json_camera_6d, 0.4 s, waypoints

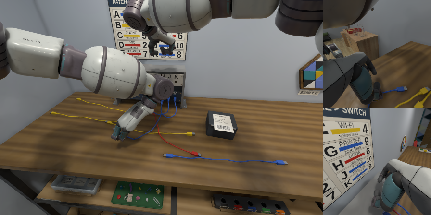R -3 -274 680, -13 40 91, 97 -15 21, 15, tips 24 34 133, 26 83 135, 9 55 92. L -162 109 559, -40 64 66, 43 -50 75, 14, tips 24 -34 133, 26 -82 135, 8 -54 93. Base. Head -5 34. Camera 461, 0 -83 -56
{"right": {"position": [-0.003, -0.274, 0.680], "rotation": [-0.218, -0.904, 0.367, 0.967, -0.149, 0.207], "gripper": 0.015, "thumb": [0.024, 0.034, 0.133], "index": [0.026, 0.083, 0.135], "middle": [0.009, 0.055, 0.092]}, "left": {"position": [-0.162, 0.109, 0.559], "rotation": [-0.809, -0.583, 0.077, 0.434, -0.504, 0.747], "gripper": 0.014, "thumb": [0.024, -0.034, 0.133], "index": [0.026, -0.082, 0.135], "middle": [0.008, -0.054, 0.093]}, "base": [0.000, 0.000, 0.000], "head": [-0.086, 0.592]}

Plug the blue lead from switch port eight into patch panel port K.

{"right": {"position": [-0.004, -0.274, 0.679], "rotation": [-0.218, -0.904, 0.367, 0.967, -0.149, 0.207], "gripper": 0.015, "thumb": [0.024, 0.034, 0.133], "index": [0.025, 0.083, 0.135], "middle": [0.009, 0.055, 0.093]}, "left": {"position": [-0.257, 0.014, 0.516], "rotation": [-0.527, -0.814, 0.245, 0.787, -0.359, 0.501], "gripper": 0.014, "thumb": [0.025, -0.033, 0.133], "index": [0.026, -0.083, 0.135], "middle": [0.008, -0.054, 0.092]}, "base": [0.000, 0.000, 0.000], "head": [-0.085, 0.592]}
